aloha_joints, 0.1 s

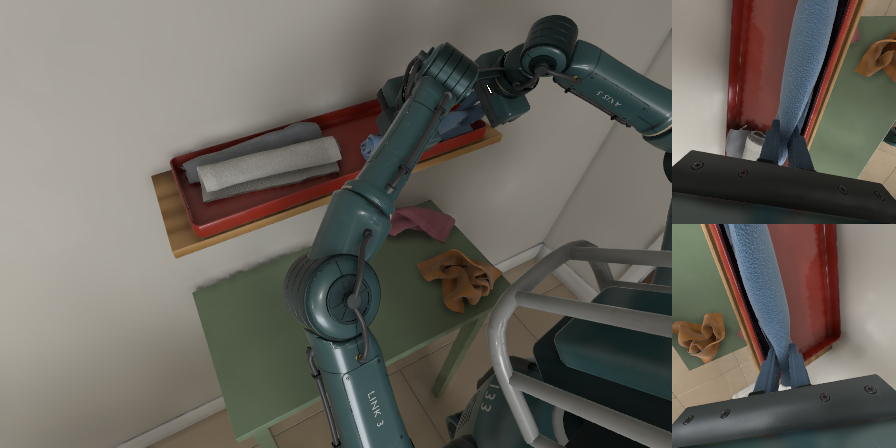R joints 143 32 -105 77 -73 90 -47, 525 -182 419, 56 0 -83, 83 1 56, 14. L joints 138 3 -98 58 106 -92 -35, 523 -6 420, 56 1 -83, -83 0 -56, 12. Torso joints 250. Base. Camera 53 316 836, 60 -29 -75, -44 -90 -1
[2.417, 0.053, -1.707, 1.020, 1.849, -1.607, -0.615, 0.11, 2.496, 0.550, -1.825, 1.348, -1.279, 1.565, -0.820, 0.12, 0.250, 0.000, 0.000, 0.000]

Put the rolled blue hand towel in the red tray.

[2.382, 0.055, -1.725, 1.023, 1.788, -1.541, -0.617, 0.09, 2.457, 0.547, -1.834, 1.342, -1.333, 1.491, -0.819, 0.10, 0.250, 0.000, 0.000, 0.000]
